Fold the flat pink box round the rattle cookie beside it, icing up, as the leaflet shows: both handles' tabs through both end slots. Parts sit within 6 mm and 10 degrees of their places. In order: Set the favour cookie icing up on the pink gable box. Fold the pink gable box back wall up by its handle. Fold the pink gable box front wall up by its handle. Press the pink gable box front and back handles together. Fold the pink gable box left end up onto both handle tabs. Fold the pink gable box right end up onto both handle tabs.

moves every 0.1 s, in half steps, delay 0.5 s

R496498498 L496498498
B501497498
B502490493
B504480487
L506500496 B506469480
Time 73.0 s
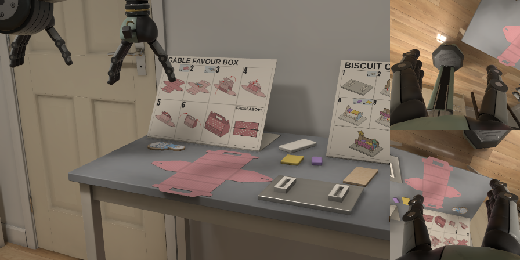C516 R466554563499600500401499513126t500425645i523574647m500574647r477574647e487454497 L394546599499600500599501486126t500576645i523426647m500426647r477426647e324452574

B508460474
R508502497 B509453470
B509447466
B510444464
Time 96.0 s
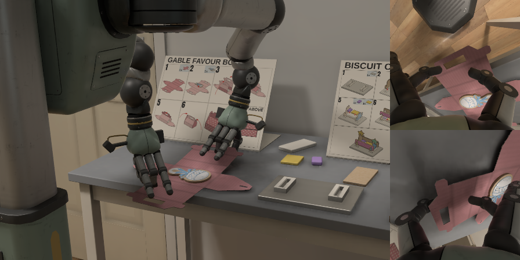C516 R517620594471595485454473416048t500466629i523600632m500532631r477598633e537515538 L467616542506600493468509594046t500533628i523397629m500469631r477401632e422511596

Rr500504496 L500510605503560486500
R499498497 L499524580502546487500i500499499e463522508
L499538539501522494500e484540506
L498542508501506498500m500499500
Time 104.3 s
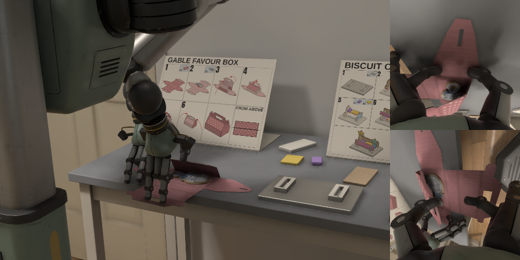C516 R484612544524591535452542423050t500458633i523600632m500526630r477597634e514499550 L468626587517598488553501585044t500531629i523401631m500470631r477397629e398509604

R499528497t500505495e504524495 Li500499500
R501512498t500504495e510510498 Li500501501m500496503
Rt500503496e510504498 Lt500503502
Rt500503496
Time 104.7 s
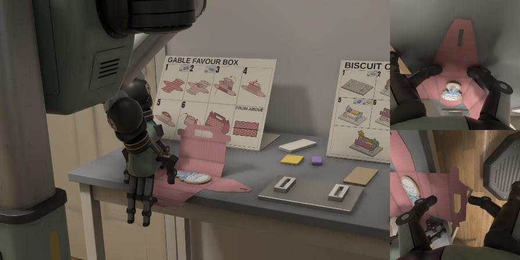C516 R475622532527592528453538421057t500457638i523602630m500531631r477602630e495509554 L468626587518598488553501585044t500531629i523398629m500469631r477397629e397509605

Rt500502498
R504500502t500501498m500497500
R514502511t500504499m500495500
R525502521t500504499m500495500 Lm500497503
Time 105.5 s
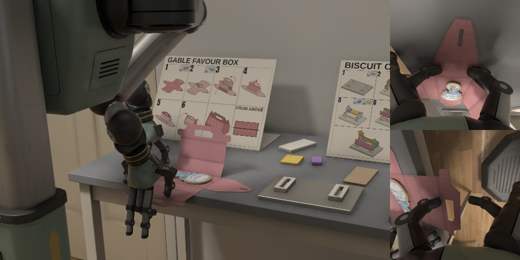C516 R475627532527592527452537420047t500466629i523603629m500531631r477602629e495515553 L468626587518598489553500585044t500531629i523397628m500470630r477397629e397509605

R504458502m500495500
R505454504502500501500t500504500m500495500
R505454507t500503500m500499500 Lt500503502
R509456509501500503500t500503500m500501500
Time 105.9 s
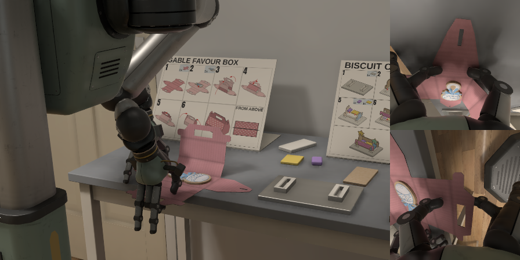C516 R480626537527592527452537420038t500470629i523603629m500525631r477602629e502512553 L468626587518598489553500585044t500531629i523397628m500470630r477397629e397509605

R511458514503500504500t500504500e532448489
R514460518501500503500t500504500e541450484
R517462520496500505500t500504499e564454473
R519464525494500508500t500504499e585454462
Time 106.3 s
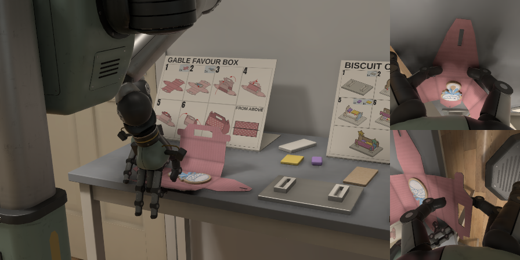C516 R481617538526592528452538421028t500475629i523603629m500520631r477602629e505504553 L468626587518598489553500585044t500531629i523397628m500470630r477397629e397509605

R522466528493500510500t500504500e585458454 Lt500503502
R524472529491500509500m500499499
R524478529491500509500
R521484526491500509500t500502500
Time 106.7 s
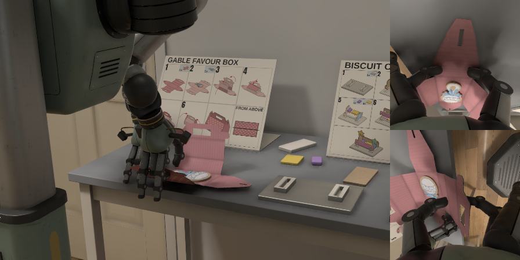C516 R483608542524593528451537421026t500479629i523603629m500522631r477602629e511494550 L468626586518598489553500585044t500532629i523397628m500470630r477397629e397509605

R518490522491502509500t500502500
R515494519491502509500t500503500
R512498512493500510500
R507500508494500508500t500503500
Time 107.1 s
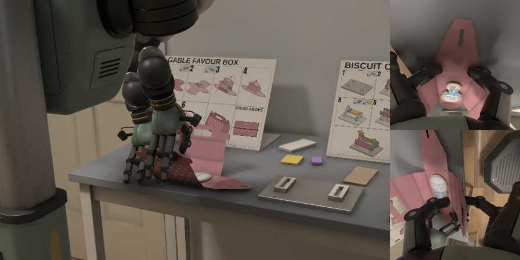C516 R488602548518596522449528419022t500482629i523603629m500522631r477602629e528485541 L468626586518598489553500585044t500532629i523397628m500470630r477397629e397509605

R503502504496500505500 Lm500496503
Rt500503500
hold
Rt500502500
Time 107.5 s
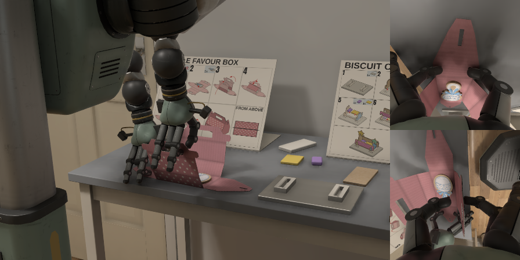C516 R491600553511598516447519418020t500484629i523603629m500522631r477602629e539483533 L468626586518598489553500585044t500532629i523397628m500470630r477397629e397509605

Rt500503500
hold
hold
Rt500503499
hold
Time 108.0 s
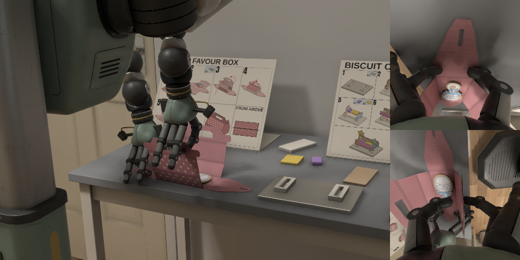C516 R492600553508599513446516417017t500488629i523603629m500522631r477602629e543483530 L468626586518598489553500585044t500532629i523397628m500470630r477397629e397509605

R500500500
Rt500502500
Rt500502500
Rt500502500
Rt500498499m500498499
Rt500500498i500497503m500494497r500497503
Rt500503497i500494505m500489496r500494505
Rt500505497i500494505m500488495
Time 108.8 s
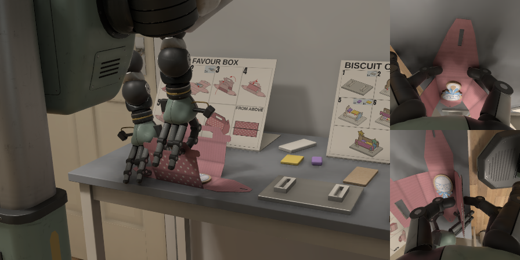C516 R492600553508599513446516417012t500492629i523603629m500522631r477602629e543484530 L468626586518598489553500585044t500532629i523397628m500470630r477397629e397509605

Rt500505497i500494505r500494505
Rt500505498i500494505m500494498r500494505
Ri500493505m500495499r500493505
Rt500504499i500493505
Rt500504499m500493498r500495503
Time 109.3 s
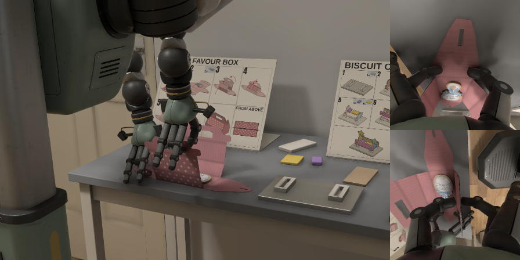C516 R492600553508599513446516417004t500494627i523599632m500515628r477599632e543484530 L468626586518598489553500585044t500532629i523397628m500470630r477397629e397509605

Rt500505498i500494504m500493497r500494503
Rm500492497r500494504
Rr500494504
Rr500494503
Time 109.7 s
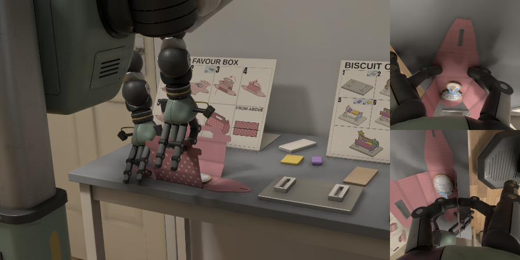C516 R492600553508599513446516417000t500496626i523592638m500512627r477592638e543484530 L468626586518598489553500585044t500532629i523397628m500470630r477397629e397509605

R502500501496500503500r500498501
R505502507478500514500t500505498m500491496
R511506514461500525500i500501499r500499500
R514508518457500528500
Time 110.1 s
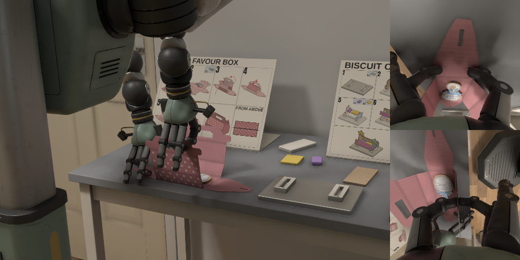C516 R492600553508599513446516417000t500497627i523586642m500512628r477585642e543483530 L468626586518598489553500585044t500532629i523397628m500470630r477397629e397509605

R514510518458500526500e502522505
R512514517458500526500i500498501r500498501e488526521
R513514515464500525500
R507510508480502515500t500505497i500496502r500498501
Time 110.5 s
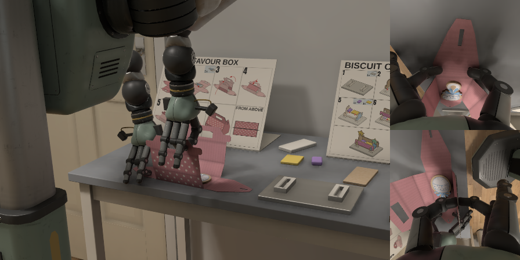C516 R492600554502600502446503416000t500497627i523585642m500512628r477582644e545484529 L468626586518598489553500585044t500532629i523397628m500470630r477397629e397509605

R502504501491502505500 Lt500504502
R499502497497500501500
Ri500498501
hold
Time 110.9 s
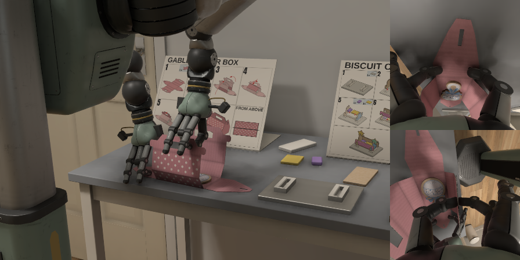C516 R495602558482594472449466421000t500497627i523585642m500512628r477580644e546489529 L468626586518598489553500585044t500532629i523397628m500470630r477397629e397509605

R502500501503500499500t500504498m500493497 Lt500503502
R507494508516500490500t500501499i500500499m500497499
R512490517527500482500t500499500i500501499m500500501
R515492523523500485500m500501500 Lm500495504
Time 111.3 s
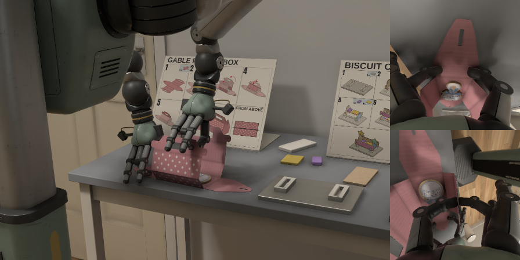C516 R495603558478591466450459423000t500498627i523582644m500512628r477578645e544491531 L468626586518598489553500585044t500532629i523397628m500470630r477397629e397509605

R518496527516500490500t500499500i500501500
R519498529523500485500t500499499m500501499
R520496532536500477500t500497499m500502499
R518494531545500471500t500490501i500507496m500506500r500508496
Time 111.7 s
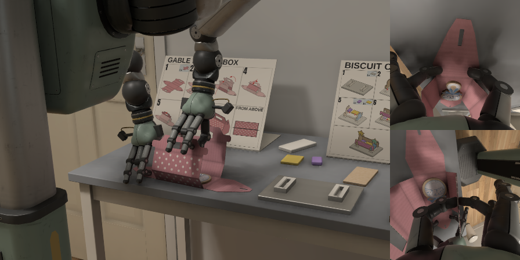C516 R496602560482595473449468421000t500497628i523580644m500513629r477578645e545490530 L468626586518598489553500585044t500532629i523397628m500470630r477397629e397509605

R515492528549500468500t500481501i500513492m500511500r500514492e500500500
R514490527549500468500t500475501i500513491m500515500r500514492e494506508
R511488523546500469500t500481501i500513491m500519501r500513491
R507482517542500474500t500486501i500510492m500521505r500512491
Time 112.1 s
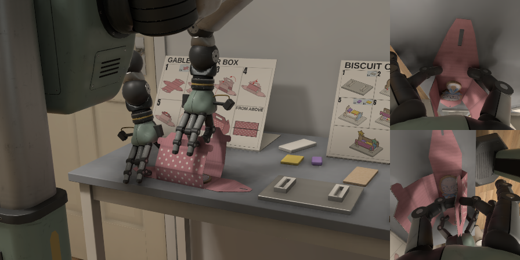C516 R500602567494599490446488417003t500495628i523582643m500515630r477578645e546487528 L468626586518598489553500585044t500532629i523397628m500470630r477397629e397509605

R505478513533500478500t500490503m500522510r500510492
R505478509520500485500t500489507i500504497m500517513
R505482509t500488512m500517513
R510490512496500503500t500490513m500515508
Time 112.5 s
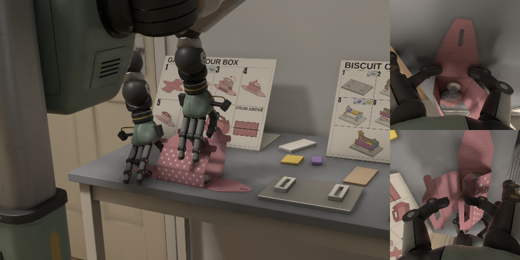C516 R505600573516595525448530420033t500477629i523593637m500528630r477591638e546486528 L468626586518598489553500585044t500532629i523397628m500470630r477397629e397509605

R513496515488500507500t500489509m500511504r500501499 Lt500502502
R512502517477500515500t500492505m500505502
R512510517468500520500m500500501
R509516513461500525500t500497500m500496501
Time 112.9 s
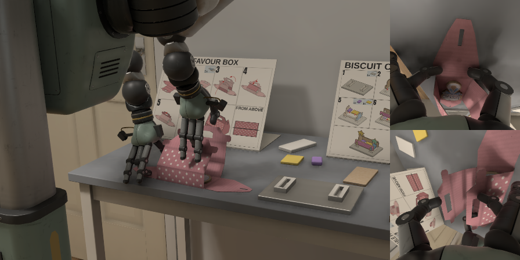C516 R506595577528585544454552428071t500464633i523602630m500553641r477601630e539484533 L468626586518598489553500585044t500532629i523397628m500470630r477397629e397509605

R503518508460500527500t500499500m500493501e508514497 Lm500494504
R501510503475500519500m500492501
Rm500491500
Rm500492499
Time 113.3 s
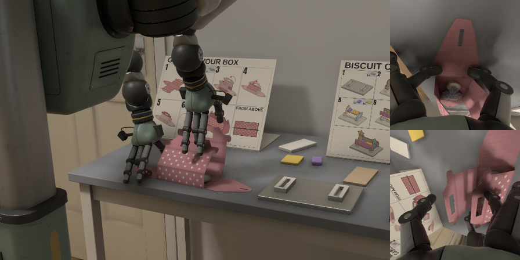C516 R508595580521592532450539423098t500451645i523602629m500567647r477602629e544483529 L468626586518598489553500585044t500532629i523397628m500470630r477397629e397509605

Rm500493499
Rm500495499
Rm500497499
Rt500498500
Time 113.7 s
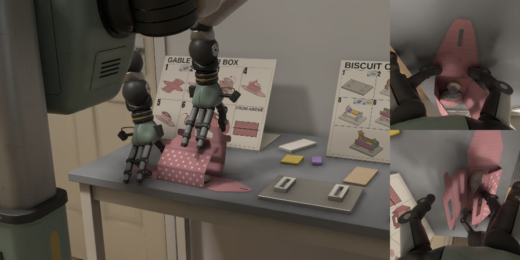C516 R509598581506599510446512417093t500450645i523602629m500560648r477602629e546486528 L468626587518598489553500585044t500531629i523397628m500470630r477397629e397509605

R499500497t500499500m500498500
R496498494497500501500t500503500m500495500 Lt500503502
R493498488496500503500t500508498m500492500 Lm500495504
R488500483494498504500t500511493m500489495
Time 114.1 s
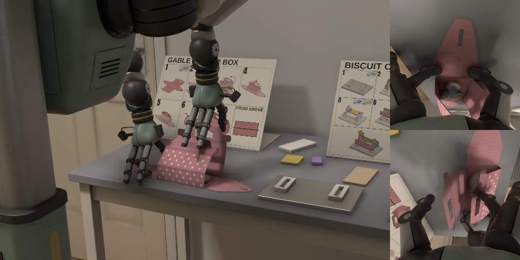C516 R509598581506599511446512417086t500449645i523602629m500553647r477602629e546486528 L468626587518598489553500585044t500531629i523397628m500470630r477397629e397509605

R483500476491498505500m500488491
R477500469490500506500t500506493m500488486
R475500464490500506500t500506491m500489488
R476502462493500505500t500508490m500490492
R477502464496500503500t500510492m500491497
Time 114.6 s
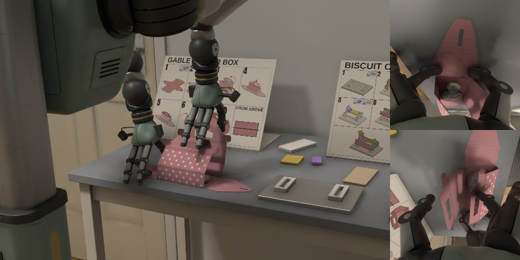C516 R508598580505599509446511417081t500450645i523602629m500549646r477602629e547486527 L468626587518598489553500585044t500531629i523397628m500470630r477397629e397509605

R481502471497500501500m500497499
R487500480t500506498m500496500
R493500488t500504500
R495500493t500501502m500499499e496496503
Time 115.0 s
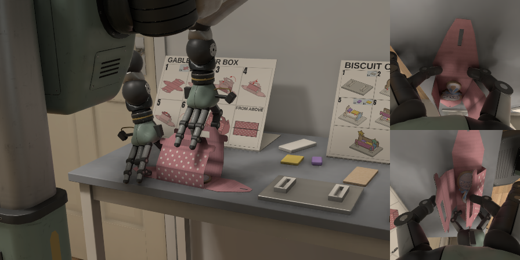C516 R504598573501600502446503416055t500460637i523602629m500533634r477602629e547486527 L468626587518598489553500585044t500531629i523397628m500470630r477397629e397509605

R495502493t500497503i500499501m500495498r500499501
R496504494t500503499i500495504m500492497r500496504
R498506495t500505497i500494505m500491497r500494505
R499510497i500494505r500494505
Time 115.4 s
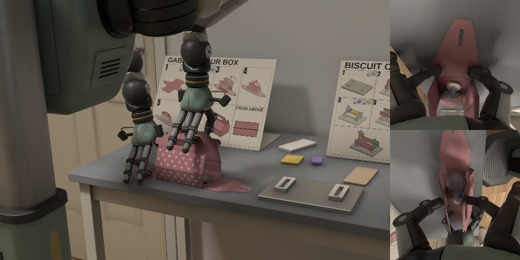C516 R500599567500600500446500416039t500470628i523602629m500526631r477602629e548487526 L468626587518598489553500585044t500532629i523397628m500470631r477397629e397509605

R499514497t500503499i500494505m500497500r500494505
R498516499t500500501i500494505m500496501r500494505
R498514499t500499501i500494505r500493505
R501510498i500499501m500497501r500496502
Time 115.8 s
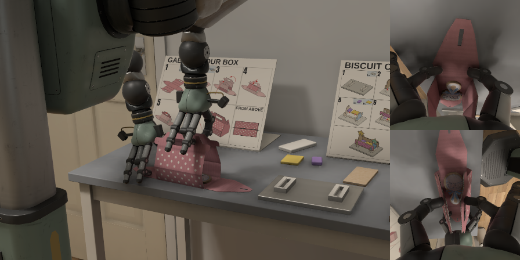C516 R499599565500600500446500416034t500470630i523601630m500522629r477602630e547487527 L468626587518598489553500585044t500532629i523397628m500470631r477397629e397509605

R501506498i500502498r500501499
Ri500505496m500500502r500502499
Ri500505496m500501502r500503498 Lt500503502
Ri500502498r500502498
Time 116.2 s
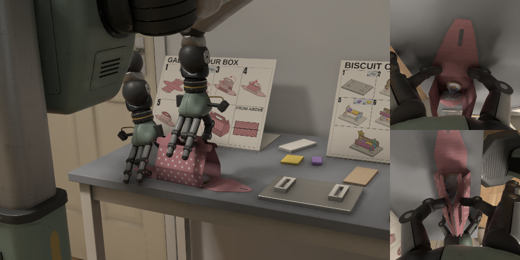C516 R498602565500600500446500416024t500475628i523594636m500516628r477595636e547489527 L468626587518598489553500585044t500532629i523397628m500470631r477397629e397509605

Ri500501499r500505496
Rt500503500i500501499m500497499r500508494
Rt500505499i500499501m500493497r500506495
Ri500496503m500492496r500501499
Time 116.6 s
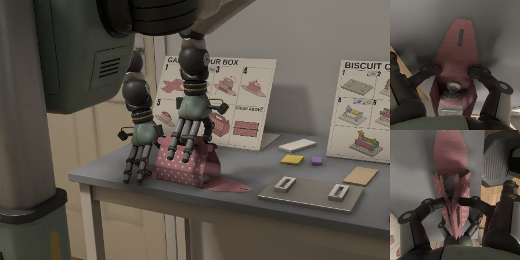C516 R498603565500600500446500416023t500473628i523593637m500514628r477593637e547489528 L468626586518598489553500585044t500532629i523397628m500470631r477397629e397509605

Rt500507498i500494504m500490496
Rt500507498m500491496r500495504
Rt500507498i500495503m500491496r500494504
Rt500507498i500495503m500491496 Lm500495503
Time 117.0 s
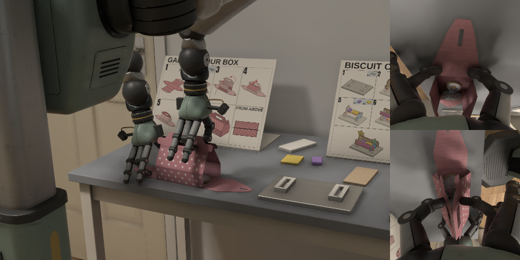C516 R498603565500600500446500416024t500473628i523596635m500515630r477595636e547490528 L468626586518598489553500585044t500532629i523397628m500470631r477397629e397509605

Rt500507498i500495503m500490496r500496502
Rt500507498i500495503m500489495r500495503
Rt500508497i500495503m500488494r500493504
Rt500509497i500496502m500488494r500493504
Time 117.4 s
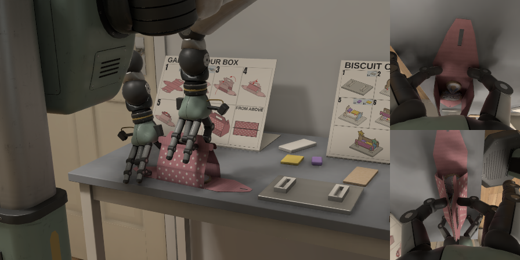C516 R498603565500600500446500416015t500478627i523591638m500510628r477596635e547490528 L468626586518598489553500585044t500532629i523397628m500470631r477397629e397509605

Rt500509497i500496502m500488494r500494503
Rt500509497i500496502m500488494r500494503
Rt500509496i500496502m500488493
Rt500509496m500487493r500496502 Lt500505501m500494503
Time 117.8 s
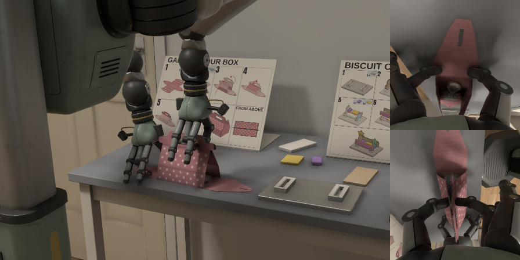C516 R498604565500600500446500416007t500482627i523586641m500506628r477590639e547490528 L468626587518598489553500585044t500532629i523397628m500470630r477397629e397509605

Rm500487492 L496510498t500506501m500493503
R500500500499500502500t500509495m500486491 L496506498m500492503
R502504501 L495498497t500505502
R502506501496500503500 L491488500501500503500m500492503
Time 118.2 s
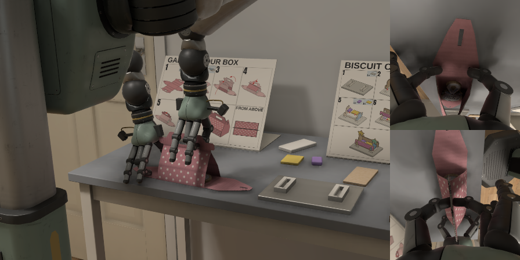C516 R498604565500600500446500416000t500486627i523581643m500502628r477582643e547490528 L468626587518598489553500585044t500532629i523397628m500470630r477397629e397509605

R501508498495500502500 L474484512506502510500t500500501
R501510498495500502500 L454486526512502517500t500498499m500501500
R500512496496500503500 L443494535515500520500t500497498m500505498e499494502
R500510496 L445500535515500520500m500506497e497506501
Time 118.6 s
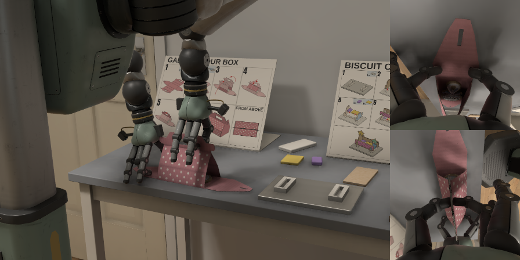C516 R499604565499600500446499416000t500487628i523579645m500502629r477579645e547490528 L468626587518598489553500585047t500534629i523397628m500469631r477397629e397509605

L463512522511502514500t500499499
L485522508
L496518500501500503500
hold
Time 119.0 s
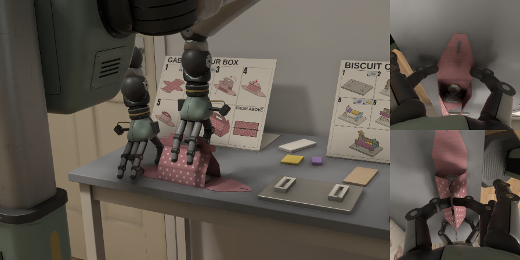C516 R499605566498600497446496416000t500487628i523579645m500502629r477578645e547491528 L462623590511599493553500584056t500536631i523397628m500462633r477397629e397505605

Lt500500501
Lm500500501
Lm500501501
R499508497 Lt500496500m500505501
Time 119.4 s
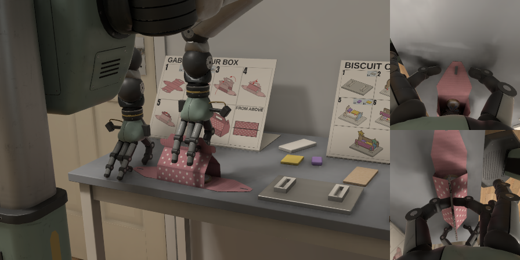C516 R499605566497600496447495416000t500487628i523579645m500502629r477578645e548491528 L454626595501600500554500584049t500534629i523397628m500468631r477397629e396507605

R499512497 Lt500493500m500508501
L501504498t500489500m500511501
Lt500490500m500512501
Lt500489500m500510501
Lt500501499i500500501m500500499r500501501
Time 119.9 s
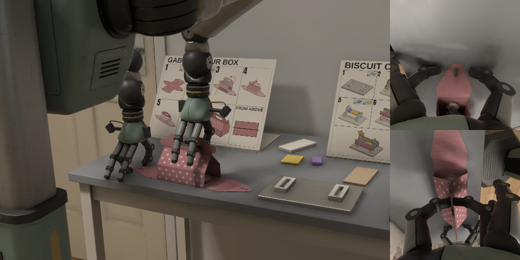C516 R499605566497600496447495416000t500487628i523579645m500502629r477578645e547491528 L454626595500600500554500584048t500534629i523397628m500468630r477397629e397508605

Lt500499498i500502502m500503498r500505504
Lt500497497i500505505m500506496r500506505
Lt500497498i500506505r500506505
L499500497t500494498i500506505m500508497r500506505
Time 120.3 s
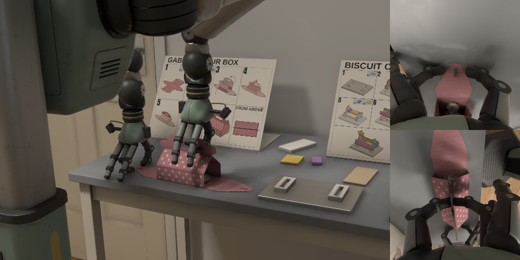C516 R499606566497600496447495416000t500487628i523579645m500502629r477578645e547492528 L454627595500600500554500584032t500527629i523397628m500477630r477397629e397508605

L499492497i500506505r500506505
L501482498499500497500i500506505r500506505
L505470498498500495500t500494498i500506505r500506505
L507460495497500492500t500495498i500507505m500507498r500507505
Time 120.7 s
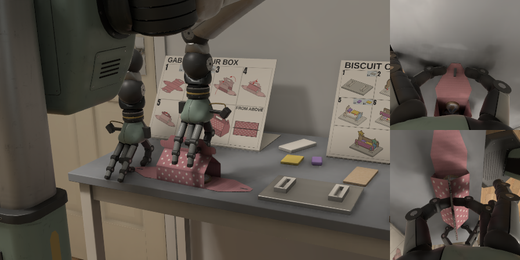C516 R499606566497600496447495416000t500487628i523579645m500502629r477578645e547492528 L454627595500600500554500584032t500527629i523398630m500477630r477399631e397508605

L514450489495500491500i500507505r500507505
L520444485494500490500r500505503
R499504497 L528444478495500488500i500505503r500504503
L535446475495500488500i500503502m500507497
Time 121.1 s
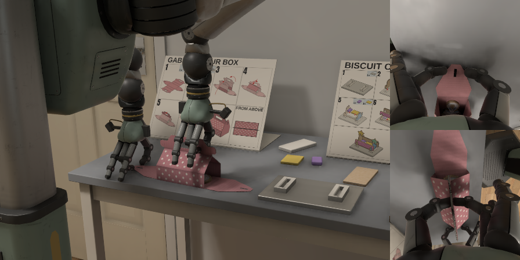C516 R499606566497600496447495416000t500487628i523579645m500502629r477578645e547492528 L454625595500600499554501584030t500526629i523404634m500478630r477404635e396507605

L537456474494500490500t500495498r500503502
L537466474493500492500t500494498i500502501m500508497r500499499e512486497
L533476478495500493500i500501500m500507498
L524486483496500494500t500496499i500500499m500504499r500498499
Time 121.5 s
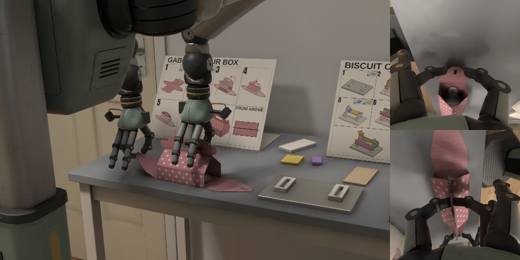C516 R499606566497600496447495416000t500487628i523579645m500502629r477578645e547492528 L456615594506600496554500584029t500526629i523411640m500479630r477411640e391502606

Rt500509496i500499500m500485490 L512492490t500497500i500501500m500502501r500501500
Lt500502502i500486490m500497503r500488491
L501498498t500499502i500483488m500498503r500485488
Lt500500501m500499502r500486489
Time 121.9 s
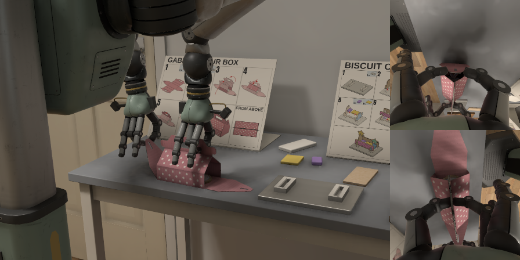C516 R499606566497600496447495416000t500487628i523579645m500502629r477578645e548492528 L464605589514599492554500584025t500524628i523414642m500481629r477414642e391498605

R499498497500500500500 Lt500497499i500494496m500504499r500495496
Lt500495498i500504503m500508497r500505504
Lt500494497i500506505m500508496
R499504497 Lt500495498i500508506r500506505
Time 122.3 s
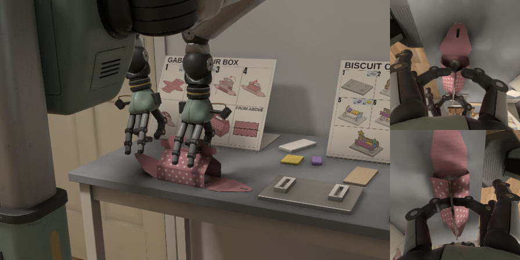C516 R499606566497600496447495416000t500487628i523578645m500502629r477578645e547492528 L468603586516598490554500584017t500520628i523413641m500486629r477412640e392497605

Lt500496499i500505503m500502499r500506505
Lt500501502i500499499m500493503r500501501
Lt500501502i500488491m500494504r500492493
L498498499t500505502m500491503r500495495
